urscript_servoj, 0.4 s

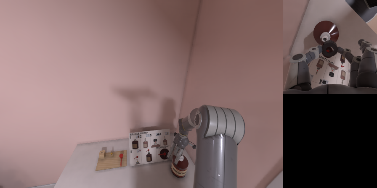R joints 20 28 4 108 -16 51 -159, 556 -150 249, 0 0 -100, -65 76 0, 44, tips 0 -35 175, 30 95 176, 0 32 177, -30 106 172. Torso joints 875. Base. Camera 32 156 980, 92 0 -39, 0 -100 0
servoj([0.3528, 0.4925, 0.0693, 1.8891, -0.2728, 0.8833, -2.7667])
rq_move(182)
set_thumb([0.000, -0.035, 0.175])
set_index([0.030, 0.095, 0.176])
set_middle([0.000, 0.032, 0.177])
set_ring([-0.030, 0.106, 0.172])
set_torso([0.875])
set_base([0.000, 0.000, 0.0000])

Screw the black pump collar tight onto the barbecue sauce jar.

servoj([0.3962, 0.5269, 0.0664, 1.8765, -0.2749, 0.8560, -2.8109])
rq_move(207)
set_thumb([0.000, -0.013, 0.168])
set_index([0.030, 0.096, 0.176])
set_middle([0.000, -0.002, 0.165])
set_ring([-0.030, 0.109, 0.169])
